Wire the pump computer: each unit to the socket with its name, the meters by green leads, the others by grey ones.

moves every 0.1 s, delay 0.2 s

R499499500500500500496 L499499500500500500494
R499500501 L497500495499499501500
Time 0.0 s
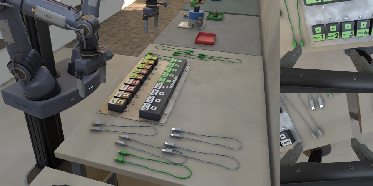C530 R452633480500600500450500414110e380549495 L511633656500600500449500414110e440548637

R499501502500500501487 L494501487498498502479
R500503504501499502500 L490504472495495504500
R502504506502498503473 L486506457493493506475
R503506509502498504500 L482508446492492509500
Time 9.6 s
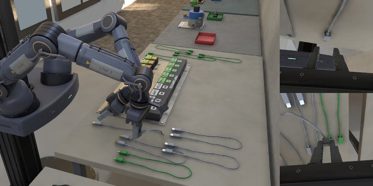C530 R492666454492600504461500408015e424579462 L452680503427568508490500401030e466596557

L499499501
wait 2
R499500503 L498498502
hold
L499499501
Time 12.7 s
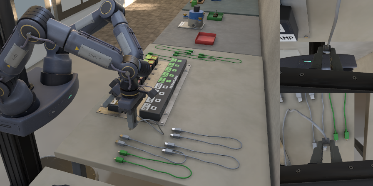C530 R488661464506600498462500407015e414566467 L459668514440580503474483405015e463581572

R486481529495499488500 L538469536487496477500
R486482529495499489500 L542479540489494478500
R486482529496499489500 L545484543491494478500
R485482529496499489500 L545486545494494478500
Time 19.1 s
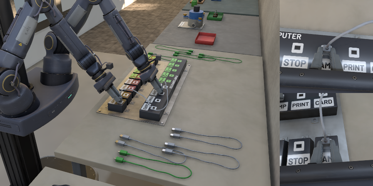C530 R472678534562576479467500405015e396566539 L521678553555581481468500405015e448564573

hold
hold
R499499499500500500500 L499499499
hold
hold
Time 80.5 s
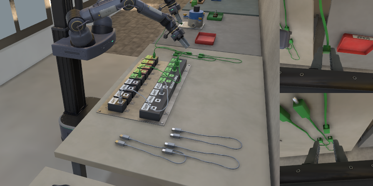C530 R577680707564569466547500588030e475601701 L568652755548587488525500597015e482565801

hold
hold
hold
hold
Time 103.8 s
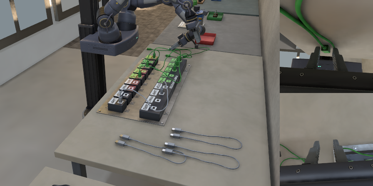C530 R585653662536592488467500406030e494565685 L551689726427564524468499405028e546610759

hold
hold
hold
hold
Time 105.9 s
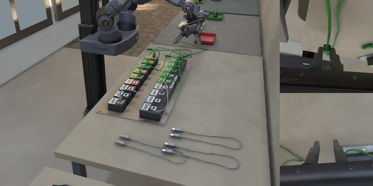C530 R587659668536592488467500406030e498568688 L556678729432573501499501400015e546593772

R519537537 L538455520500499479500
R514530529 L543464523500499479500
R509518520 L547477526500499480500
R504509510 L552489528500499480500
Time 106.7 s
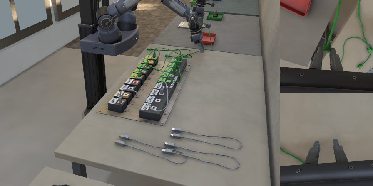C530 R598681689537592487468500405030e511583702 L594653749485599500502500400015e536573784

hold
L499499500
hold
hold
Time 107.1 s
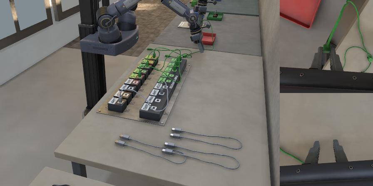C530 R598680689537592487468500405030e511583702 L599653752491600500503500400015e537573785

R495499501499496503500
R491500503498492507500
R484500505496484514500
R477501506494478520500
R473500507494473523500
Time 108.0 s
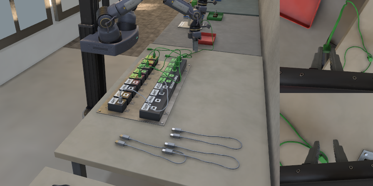C530 R585681692504599487517486403030e513585699 L599653752491600500503500400015e537573785

R474498507499475524500
R480498504499481519500
R486499503500488513500
R492499501500494506500
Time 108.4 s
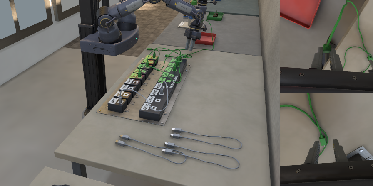C530 R575681695476595480555496416030e516592701 L600653752491600500503500400015e537573785

hold
hold
hold
R496506498497501504500
R493513496494501507500
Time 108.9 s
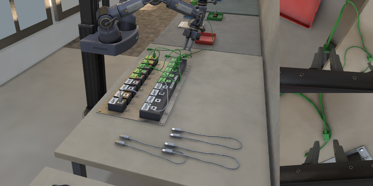C530 R572680695471593477561500421030e517594703 L599653752491600500503500400015e537573785

R493518495494500508500
R494518496495500506500
R495515498497500504500
R498510499
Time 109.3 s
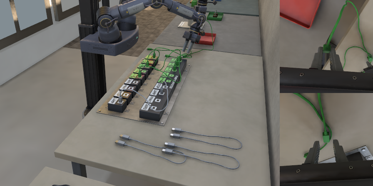C530 R571685694464589472561500421030e520601705 L600653752491600500503500400015e537574785

R499505499
R499502500500500500470
hold
hold
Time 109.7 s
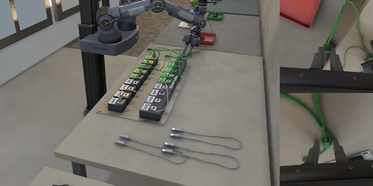C530 R570690693460587469561500421030e522607706 L600653752491600500503500400015e537573785

hold
hold
hold
R498499500
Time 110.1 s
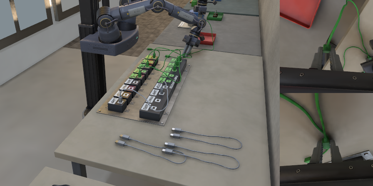C530 R570690694460586469561500421016e522607706 L600653752491600500503500400015e537573785

R495494502
R491488505
R484483511
R475483517
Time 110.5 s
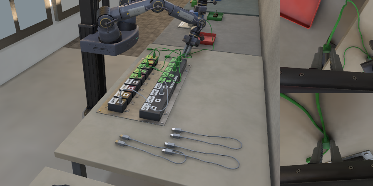C530 R569690694460586469561500421016e521606706 L600653752491600500503500400015e537574785

R465488524
R456494530
R455500531
R459504529
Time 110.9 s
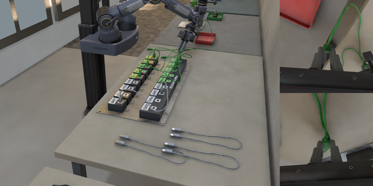C530 R560684701460587469561500421016e516592708 L599653752491600500503500400015e537573785

R468510522
R479514514
R488514507
R492511505500501500512
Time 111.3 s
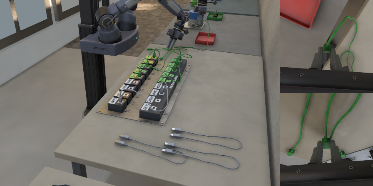C530 R543685712460587469561500421016e510582713 L599653752491600500503500400015e537574785

R495505502
hold
hold
R499500500
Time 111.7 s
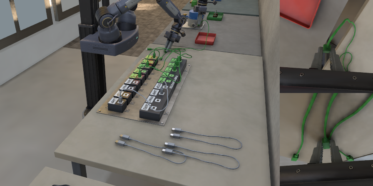C530 R540690714460586469560500420016e511584715 L600653752491600500503500400015e537574785

hold
R499499500500500501500
R500498501495500507500
R501497501489500515500
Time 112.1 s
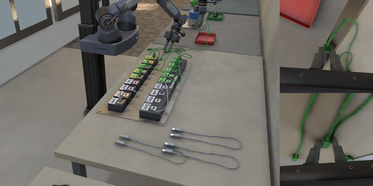C530 R540690714460586469560500420028e511584715 L600653752491600500503500400015e537574785

R501497501486499519500
R499498500486499518500
R498499500491500512500
hold
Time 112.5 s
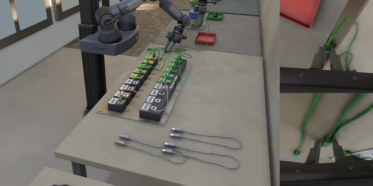C530 R541689715446574459561500420028e515595721 L600653752491600500503500400015e537574785

hold
R498499499
hold
R499499499500501500500
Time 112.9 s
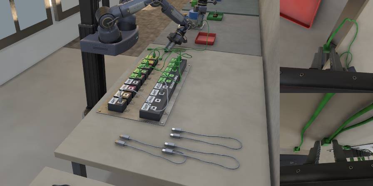C530 R540689715439564454560500420028e518602724 L600653752491600500503500400015e537573785

R499500500500510500500
R499500501500519500500
R499500501500524499500
R499500501500524499473
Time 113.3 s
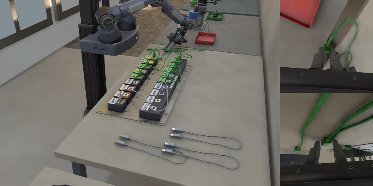C530 R540689715436564457556500417028e518603723 L599653752491600500503500400015e537574785

R499500501500516500500
hold
hold
hold
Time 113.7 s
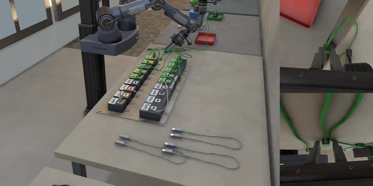C530 R541689715427564478529500404028e520606715 L600653752491600500503500400015e537574785

hold
R499498498 L498499500
R499492495501501498500 L496498498501500498500
R499483490502502495500 L492497496503500497500
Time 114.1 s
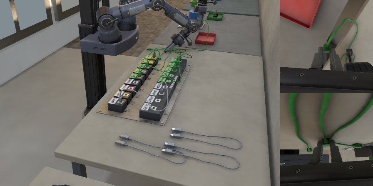C530 R540689716427564478529500404016e521606715 L599653752491600500503500400015e537573785

R500470479505504488500e485454482 L486494491505501495500
R502459468507507482500 L481493487506502492500
R503453460508509477500 L476490484507503489500
R504452457508509473500 L472489482507503487500
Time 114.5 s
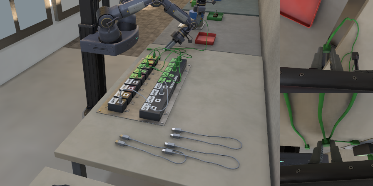C530 R541683712431570482526501403016e518596711 L597653750494600503502504400015e534571784

R506450455507509470500 L470488479506504486500
R507450455506509469500 L470488479505505485500
R508449454504510467500 L471488478503507485500
R507450454502510467500 L472488479500508485500
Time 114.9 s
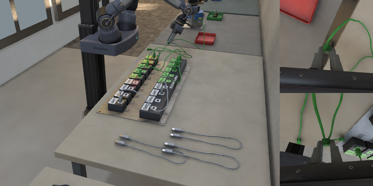C530 R543664695460592499515505401016e499569695 L587649743512598513499513401015e522561780

R507454454499510469500 L471488479498508485500
R507460451498510471500 L471488478497509485500
R507472444497512473500 L470488476495510486500e474487507
R505485439497513477500 L471488476493510487500
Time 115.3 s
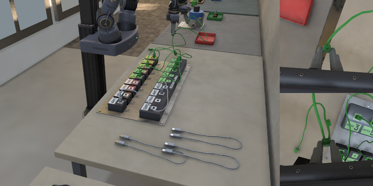C530 R547644675506600506503505400016e472553682 L575644734535593512492516402015e508553779

R505493433496514479500 L470488476491511488500
R504496431495514480500 L471489477491511489500
R503496430493514481500 L473489479491510491500
R502496434493513483500 L477491482492509494500
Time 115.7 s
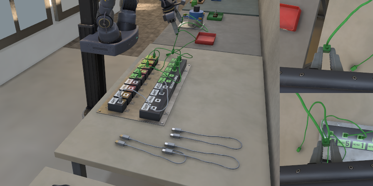C530 R549636654536593499489504401016e459550675 L565640725551586500482511402015e497548782

R502496450494510487500 L484493488494506496500
R501498468495506492500 L490496493496504498500
R501498484497503496500 L494498497498502499500
hold
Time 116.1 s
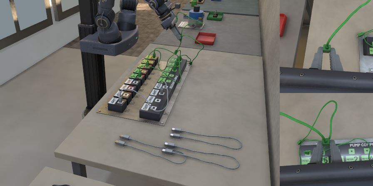C530 R551635624558579482470501405016e457552669 L554636715560578481468502405015e490546785

hold
L500499502
hold
hold
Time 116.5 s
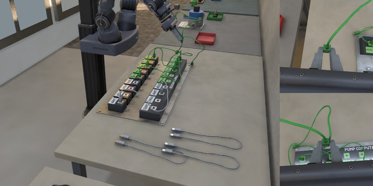C530 R551635620561577479467500406016e457553668 L553635714560577479467500406015e489546785

R499499502 L500499502
R499499503
L500499502
L500499502499500499500
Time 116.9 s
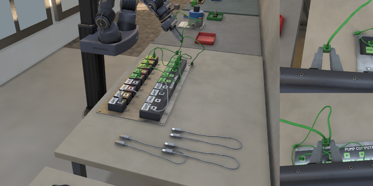C530 R551635620560577479467500406016e457553668 L553635715560577479467500406015e490546786

hold
L499499501
hold
hold
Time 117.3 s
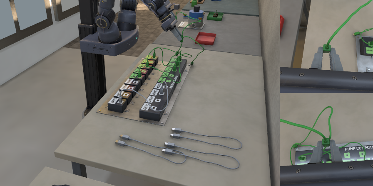C530 R551635620560577479467500406016e457553668 L553635715561576478467500406015e489546786

hold
hold
hold
hold
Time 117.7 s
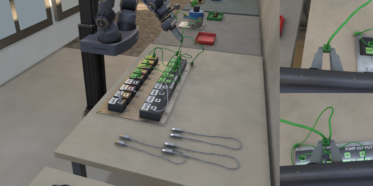C530 R551635620560577479467500406016e457553668 L553635715561576479467500406015e489546786

hold
hold
hold
hold
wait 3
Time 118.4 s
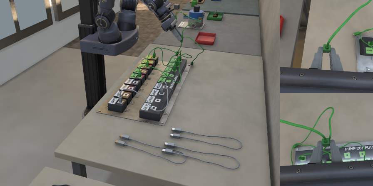C530 R551635620560577479467500406016e457553668 L553635715561576479467500406015e489546786

hold
hold
hold
hold
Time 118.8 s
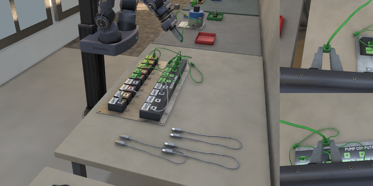C530 R551635620560577479467500406016e457553668 L553635715561576479467500406015e489546786

hold
hold
hold
hold
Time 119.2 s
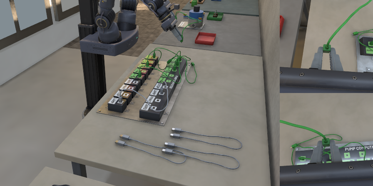C530 R551635620560577479467500406016e457553669 L553635715561576479467500406015e489546786

hold
hold
hold
B499496500
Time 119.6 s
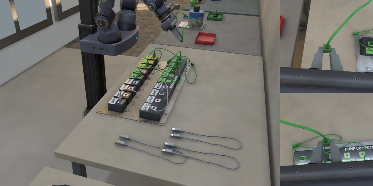C530 R551635620560577479467500406016e457553669 L553635715561576479467500406015e489546786

B498488500
R499499500 B497476500
B495464500
L498499498501500500500 B493454500
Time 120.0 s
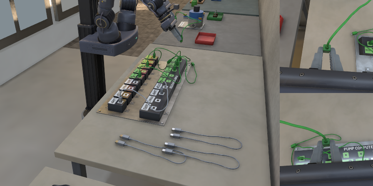C530 R550635618560577479467499406016e456553667 L552635713561576478467500406015e488546784

B492446499
B492439499
B491434500
B490432500
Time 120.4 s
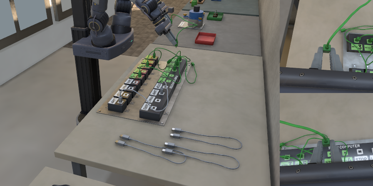C530 R541635600560577479467500406016e447553651 L542635695561577479467500406015e480546768

B490432499
B490432499
B491435500
B492443500
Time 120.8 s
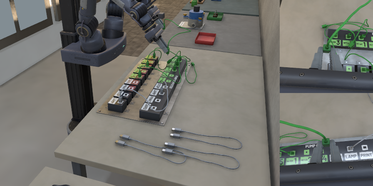C530 R527635575560577479467500406016e435553626 L529635669561577479466500406015e467546744

B493451499
B494459499
B496469500
B497480500
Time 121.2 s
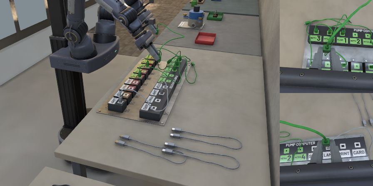C530 R516635553560577479467500406016e423553604 L518635648561577479466501406015e456546721

B499491500
hold
hold
hold
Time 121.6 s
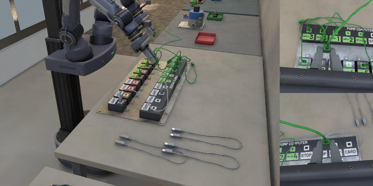C530 R513635547560577479467500406016e418553596 L515635642561577479466501406015e452546713

hold
hold
hold
hold
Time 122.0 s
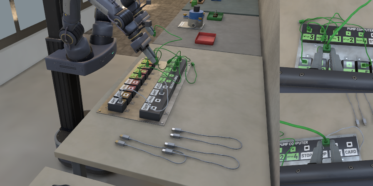C530 R513635547560577479467500406016e419553596 L515635642561577479466500406015e452546713

R503504508500499500500 L496505495
R507511516500497500500 L491512488
R514522529500495500500 L485523476
R518531539499493500500 L480531467
R522537546499492500500 L476538461
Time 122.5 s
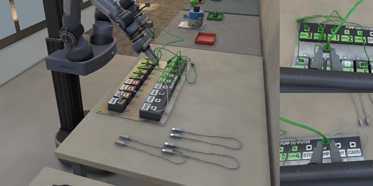C530 R515638551561577480469500405016e420553596 L513638638561577479467500406015e451546710

R521539544499492500500 L476540462499499500500
R519543541500491499500 L478545466
R515546533500492499500 L483546473
R510542522500494500500 L489542483
